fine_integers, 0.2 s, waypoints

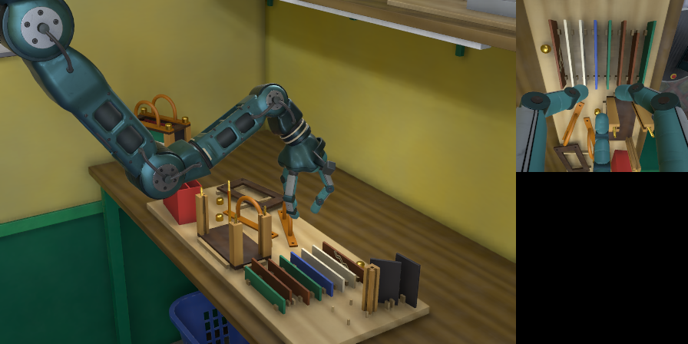R 564 103 188, -1 0 -100, -96 27 1, 39, tips 0 -28 152, 24 14 152, -24 14 152. Base. Camera 102 -1093 813, 27 88 -39, 95 -30 -1
56375,10269,18825,18894,-24995,-71,3935,0,-2842,15240,2394,1383,15208,-2413,1393,15196,0,0,0

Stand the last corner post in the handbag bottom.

58916,5724,18827,18574,-25258,-2,3953,0,-2847,15236,2378,1357,15206,-2412,1419,15191,-1,0,0
